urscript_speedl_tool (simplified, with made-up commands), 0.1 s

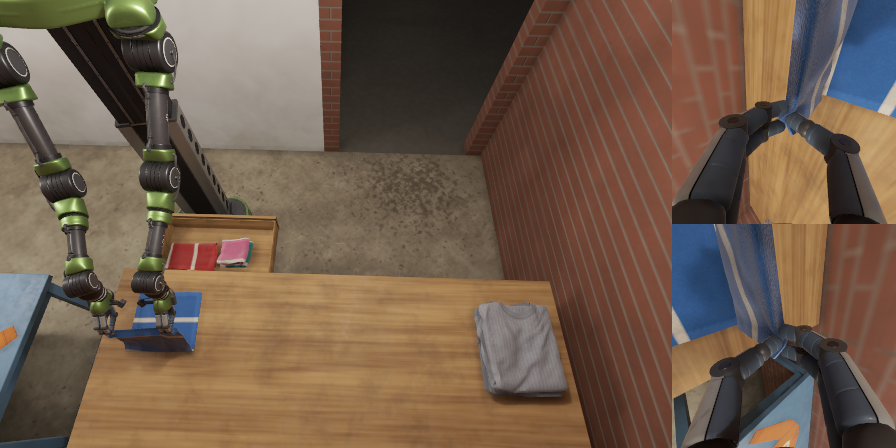R -802 1305 239, 2 72 -70, 2 -70 -72, 0, tips 0 -9 144, 12 3 147, -12 1 145. L -591 1305 245, 2 71 -70, -2 70 71, 0, tips 0 10 144, 12 -3 146, -12 -5 144. Base. Camera 2293, 0 89 46, 100 0 0

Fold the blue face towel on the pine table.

right: speedl(in_tool([-0.005, -0.089, 0.029, 0.05, 0.02, -0.03]), a=5)
right: rq_move(255)
right: set_thumb([0.000, 0.000, 0.000])
right: set_index([0.000, 0.000, 0.000])
right: set_middle([0.000, 0.000, 0.000])
left: speedl(in_tool([-0.002, 0.088, 0.033, -0.04, 0.02, -0.02]), a=5)
left: rq_move(255)
left: set_thumb([0.000, 0.000, 0.000])
left: set_index([0.000, 0.000, 0.000])
left: set_middle([0.000, 0.000, 0.000])
set_base([0.000, 0.000, 0.00])
